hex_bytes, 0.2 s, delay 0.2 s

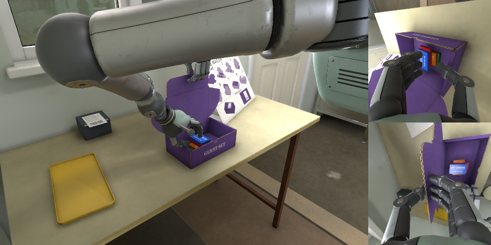R 28 268 880, -20 95 25, 59 32 -74, 0, tips 0 -10 145, 23 7 147, 0 7 146, -23 7 146. L 15 441 735, 48 75 46, -62 66 -42, 30, tips 0 25 145, 23 -23 147, 0 -23 147, -23 -23 147. Base. Camera 544, -1 46 89, 100 2 0

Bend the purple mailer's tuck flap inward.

80281F8159B08137FAFFF800800800800800800800800800800800800800800800800800800911800800800800800800800800800800800800800800800
